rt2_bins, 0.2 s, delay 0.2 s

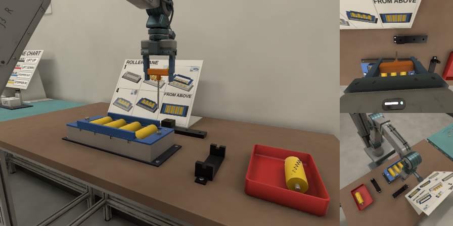R 610 -50 199, 3 1 -100, 0 -100 -1, 79. Base. Camera -3 -352 239, 90 38 -24, 39 -92 2

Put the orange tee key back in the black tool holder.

0 133 125 128 128 127 127 94 128 128 128
